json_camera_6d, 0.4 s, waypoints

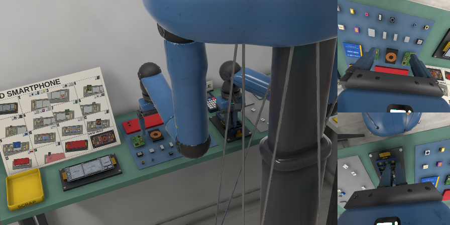R 230 42 1585, 9 82 57, -94 27 -23, 13. L -43 51 1553, 9 82 57, -94 26 -23, 94. Base. Camera 1006, -9 -82 -57
{"right": {"position": [0.230, 0.042, 1.585], "rotation": [0.341, 0.515, -0.787, -0.936, 0.266, -0.231], "gripper": 0.013}, "left": {"position": [-0.043, 0.051, 1.553], "rotation": [0.337, 0.513, -0.789, -0.937, 0.265, -0.228], "gripper": 0.094}, "base": [0.000, 0.000, 0.000]}

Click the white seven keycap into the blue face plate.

{"right": {"position": [0.231, 0.043, 1.586], "rotation": [0.340, 0.512, -0.789, -0.936, 0.268, -0.230], "gripper": 0.028}, "left": {"position": [-0.043, 0.051, 1.553], "rotation": [0.337, 0.513, -0.790, -0.937, 0.265, -0.228], "gripper": 0.094}, "base": [0.001, 0.000, 0.000]}
